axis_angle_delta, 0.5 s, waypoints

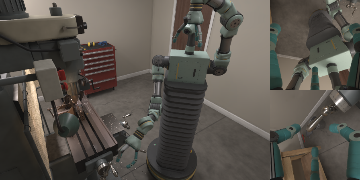R 713 -328 974, 71 -41 -57, -49 29 -82, 68, tips 0 -42 146, 36 21 147, -36 21 147. L 312 -38 1545, 0 0 -100, 0 -100 0, 142, tips 0 82 147, 71 -41 147, -71 -41 147. Camera 1252 -133 1750, -85 -19 -50, -22 97 0

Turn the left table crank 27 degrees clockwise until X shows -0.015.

right position: 1.9 -1.1 -1.6; gripper: 4.3; thumb: 0.0 1.3 0.0; index: -1.1 -0.6 0.0; middle: 1.1 -0.6 0.0
left position: 0.0 0.0 0.0; rotation: -0.66 -0.75 0.03 0.1
